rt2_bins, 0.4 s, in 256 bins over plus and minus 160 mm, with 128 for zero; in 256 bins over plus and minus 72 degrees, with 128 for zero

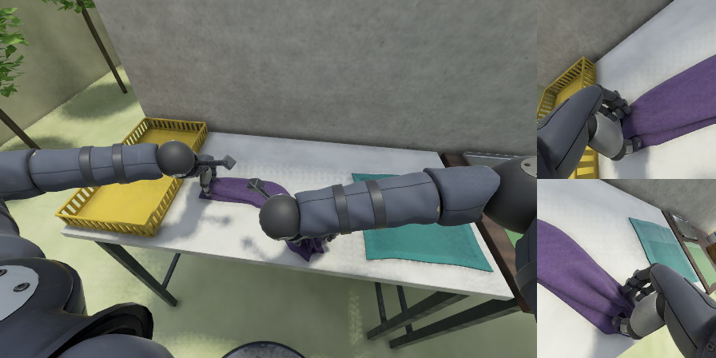R 417 42 25, 0 0 -100, 86 -52 0, 43, tips 15 17 124, 21 76 125, 4 75 125, -13 73 122, -28 77 109. L 474 350 25, -1 0 -100, -93 -36 0, 43, tips 15 -17 124, 21 -75 125, 4 -75 125, -12 -75 122, -28 -76 110. Base. Camera 124 29 530, 63 25 -74, 36 -93 0

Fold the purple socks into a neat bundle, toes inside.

0 129 127 131 128 128 128 143 128 128 128 128 128 128 128 128 128 128 128 128 128 128 128 128 126 133 128 128 128 142 128 128 128 128 128 128 128 128 128 128 128 128 128 128 128 128 128 128
